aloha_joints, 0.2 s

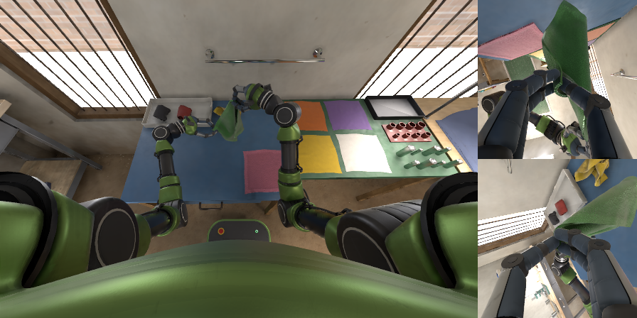R joints -10 11 124 52 -54 146, 597 15 1113, 52 62 -59, -38 -45 -81, 0, tips 0 -6 143, 12 4 145, -12 7 145. L joints 15 9 92 84 -67 159, 582 122 935, 6 -93 -37, 91 -10 40, 0, tips 0 7 146, 12 -5 146, -12 -7 147. Torso joints 589. Base. Head 0 63. Camera 97 1 1575, 45 0 -89, 0 -100 0
[0.266, 0.152, 1.598, 1.467, -1.169, 2.768, 0.00, 0.000, 0.007, 0.146, 0.012, -0.005, 0.146, -0.012, -0.007, 0.147, -0.176, 0.192, 2.171, 0.912, -0.939, 2.545, 0.00, 0.000, -0.006, 0.143, 0.012, 0.004, 0.145, -0.012, 0.007, 0.145, 0.589, 0.000, 0.000, 0.000, 0.001, 1.101]

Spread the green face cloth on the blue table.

[0.255, 0.123, 1.710, 1.396, -1.128, 2.759, 0.00, 0.000, -0.009, 0.138, 0.012, 0.005, 0.141, -0.012, 0.006, 0.142, -0.127, 0.192, 2.156, 0.998, -0.985, 2.486, 0.00, 0.000, 0.001, 0.140, 0.012, -0.001, 0.143, -0.012, 0.001, 0.143, 0.589, 0.000, 0.000, 0.000, 0.003, 1.100]
